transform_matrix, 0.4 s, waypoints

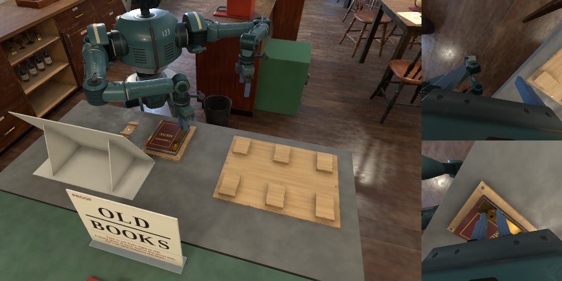R 396 39 47, 0 -1 -100, 96 28 0, 21. L 330 349 139, -1 0 -100, 97 -26 -1, 110. Base. Camera 1318 -189 820, -69 27 -67, 35 94 1
right matrix: -0.283 0.959 0.000 0.396 0.959 0.283 -0.007 0.039 -0.006 -0.002 -1.000 0.047; gripper: 0.021
left matrix: 0.260 0.965 -0.011 0.330 0.965 -0.260 0.003 0.349 0.000 -0.012 -1.000 0.139; gripper: 0.110
base: 0.000 0.000 0.000

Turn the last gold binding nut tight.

right matrix: -0.926 0.379 -0.004 0.394 0.379 0.926 -0.002 0.039 0.003 -0.003 -1.000 0.047; gripper: 0.036
left matrix: 0.260 0.965 -0.011 0.330 0.965 -0.260 0.003 0.349 0.000 -0.011 -1.000 0.139
